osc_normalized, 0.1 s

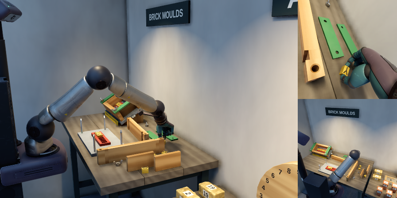R 656 -17 24, 0 0 -100, 78 62 0, 14, tips 15 27 124, 16 67 125, 6 43 74, -10 40 66, -21 39 60. Base. Camera -68 -1269 575, 45 87 -22, 89 -46 -2

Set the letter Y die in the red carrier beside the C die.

[0.000, 0.000, 0.000, 0.000, 0.000, 0.000, 1.00, 0.003, 0.010, -0.001, 0.002, -0.010, -0.001, 0.000, 0.000, 0.000, 0.000, 0.000, -0.010, 0.000, 0.000, 0.000, 0.000, 0.000, 0.000]
